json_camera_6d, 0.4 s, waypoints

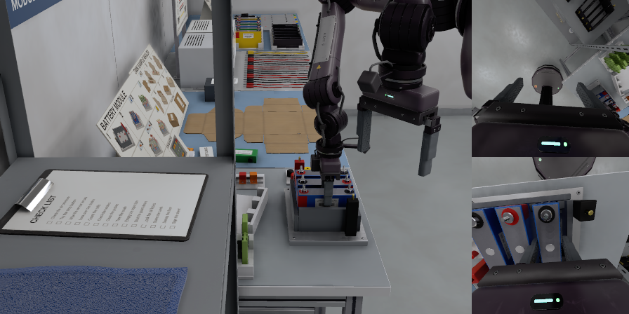R 238 101 1495, 1 91 42, -3 42 -91, 47. L 254 -3 921, 2 91 42, -62 -32 71, 110. Base. Camera 829, -2 -91 -42
{"right": {"position": [0.238, 0.101, 1.495], "rotation": [0.999, 0.000, -0.035, -0.032, 0.423, -0.905], "gripper": 0.047}, "left": {"position": [0.254, -0.003, 0.921], "rotation": [-0.781, 0.280, -0.558, -0.624, -0.318, 0.713], "gripper": 0.110}, "base": [0.000, 0.000, 0.000]}

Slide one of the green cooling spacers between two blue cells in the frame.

{"right": {"position": [0.224, 0.049, 1.460], "rotation": [0.997, -0.048, 0.065, 0.079, 0.419, -0.905], "gripper": 0.047}, "left": {"position": [0.255, -0.004, 0.920], "rotation": [-0.781, 0.280, -0.559, -0.624, -0.320, 0.713], "gripper": 0.110}, "base": [0.000, 0.000, 0.000]}
